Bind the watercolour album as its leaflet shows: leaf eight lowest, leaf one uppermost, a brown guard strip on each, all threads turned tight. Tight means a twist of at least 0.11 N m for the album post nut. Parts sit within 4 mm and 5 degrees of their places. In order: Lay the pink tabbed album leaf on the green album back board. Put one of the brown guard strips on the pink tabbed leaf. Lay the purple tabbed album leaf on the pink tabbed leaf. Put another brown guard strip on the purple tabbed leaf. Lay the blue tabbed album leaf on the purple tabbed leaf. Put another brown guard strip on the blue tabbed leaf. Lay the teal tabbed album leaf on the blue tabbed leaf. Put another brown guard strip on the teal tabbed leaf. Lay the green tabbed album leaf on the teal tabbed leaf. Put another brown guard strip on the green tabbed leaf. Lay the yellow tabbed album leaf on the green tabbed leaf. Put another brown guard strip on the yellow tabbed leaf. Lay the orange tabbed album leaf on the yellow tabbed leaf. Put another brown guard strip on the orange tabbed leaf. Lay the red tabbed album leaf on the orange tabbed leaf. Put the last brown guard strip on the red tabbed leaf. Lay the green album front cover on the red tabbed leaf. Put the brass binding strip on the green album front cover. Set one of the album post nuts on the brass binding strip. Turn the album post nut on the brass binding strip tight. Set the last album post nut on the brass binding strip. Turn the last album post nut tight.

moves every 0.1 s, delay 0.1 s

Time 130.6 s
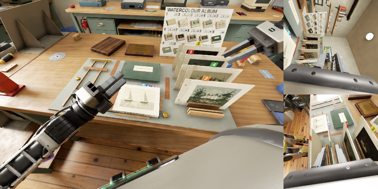C551 R580553336430571510514500599030e625524260 L485555314569476569492404474030e399584224 E480552

hold
L500500500500500500500
hold
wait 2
R500510499
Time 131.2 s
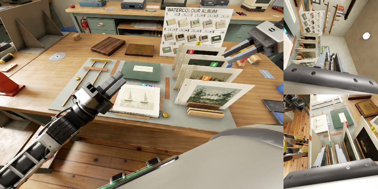C551 R580553336430571510514500599030e625524260 L485554313569474568490404473030e399584224 E480552

R500521498
R500527498
R500528499
R500523500
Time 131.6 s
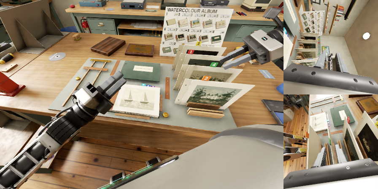C551 R580564336430571510514500599030e625524258 L485554313569474568490404473030e399584224 E480552

R500517500
R500509500
R500503500
hold
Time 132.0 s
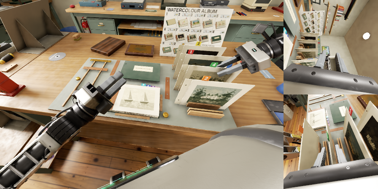C551 R580569336430571510514500599030e625524259 L485554313569474568490404473030e399584224 E480552

hold
R500500500500500500470
hold
hold
